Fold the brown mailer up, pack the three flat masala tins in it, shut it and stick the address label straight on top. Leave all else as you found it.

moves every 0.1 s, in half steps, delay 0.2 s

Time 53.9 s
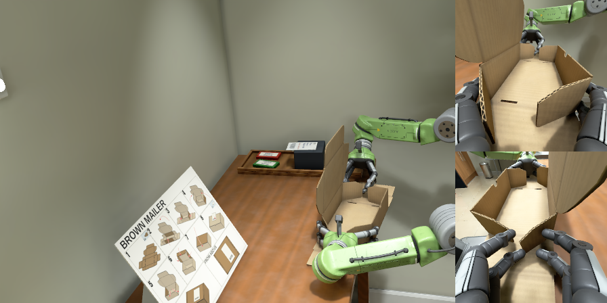C522 R589701640470556423407500536043t518466647i518525645m482521644r482479644e666653640 L567703578534522592594500465126t518584638i518418642m482419642r482583640e620671518

Rt500501500i500512502m500508501r500490501 Li500510505m500508504r500475508
R501500494t500496500i500517501m500510500r500488500 Lm500510504
Rt500491500i500518500m500511500r500488500
Ri500514499
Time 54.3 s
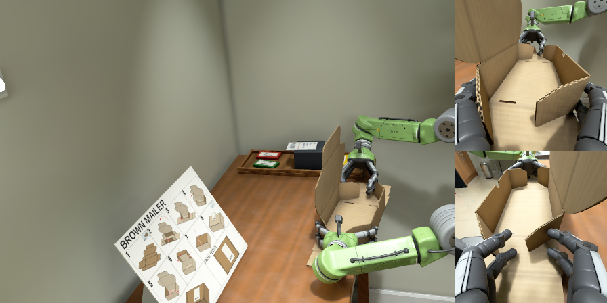C522 R589701640470556423407500536061t518462647i518539647m482537647r482464647e666653640 L566703578533521592594500467126t518583638i518416641m482416641r482580641e621671518

Ri500501500
Ri500495500 L503498499500500500500
hold
hold
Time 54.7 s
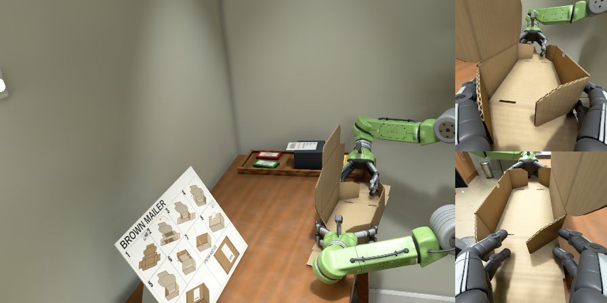C522 R588701639471556422406500535082t518454647i518552647m482546647r482454647e666653640 L566703578533521592594500467126t518583638i518416641m482417641r482580641e621671518

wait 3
R503500499
hold
hold
R501498498
R502498496
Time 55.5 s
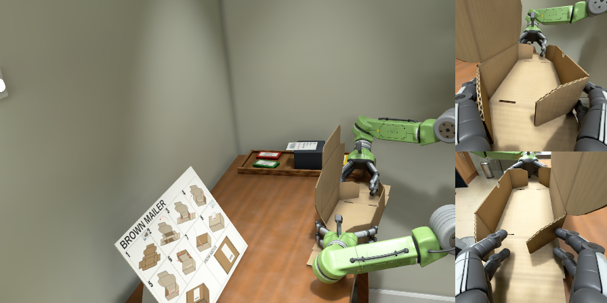C522 R589701639471556422406500535078t518453647i518547647m482546647r482454647e666653640 L566703578533521592594500466126t518583638i518416641m482417641r482580642e621671518

hold
R500500496
R496500485
R493498474
R490498466i500498500
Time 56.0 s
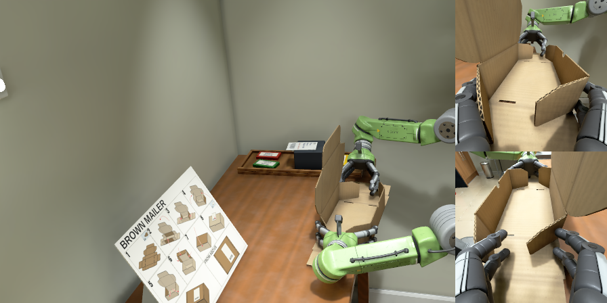C522 R588701639470556423407500536078t518453647i518548647m482546647r482454647e667653639 L566703578533521592594500466126t518583638i518416641m482417641r482580642e621671518

R488500461i500495501
R490502457i500491501
R489504454i500487502
R489504454i500483503 Lr500476508
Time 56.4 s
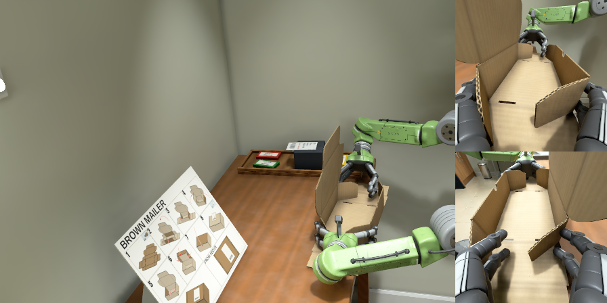C522 R586700635469556423407500538086t518453647i518556645m482546647r482454647e667654637 L566703577532522592595500467126t518583638i518416641m482416641r482580641e621671517

R490504453i500478504 Lt500499501
R490506448i500473504 Lt500499501i500511505
R491508446i500468504 Lm500510505
R490508444i500463504m500497500 Lt500496502r500470512
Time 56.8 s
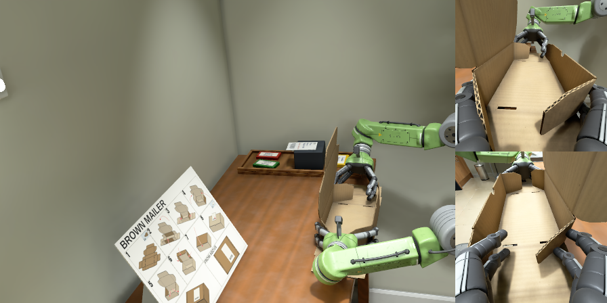C522 R583700628466555424408500540095t518453647i518565643m482549647r482454647e668655633 L566703576532522592594500467126t518587636i518417641m482417641r482587638e620671517

R491510442i500458503m500495500 Lr500470512
R497510452i500454502m500493500
Ri500449501m500491500
Ri500446500m500490501 Lt500491505
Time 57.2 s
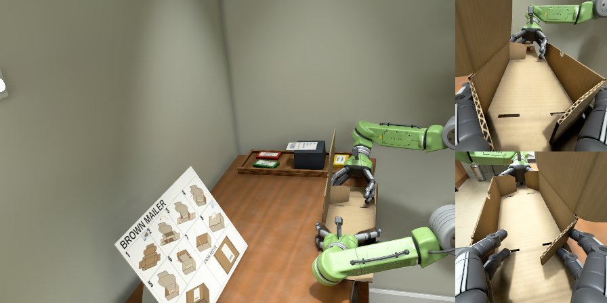C522 R581699624464555425410499543098t518453647i518567643m482552646r482454647e669656631 L566703575533522592594500466126t518592633i518418642m482417641r482593634e620670517

Ri500443498m500489500r500499499
Ri500443497m500489500
Ri500443497m500488501
Ri500443496m500489500
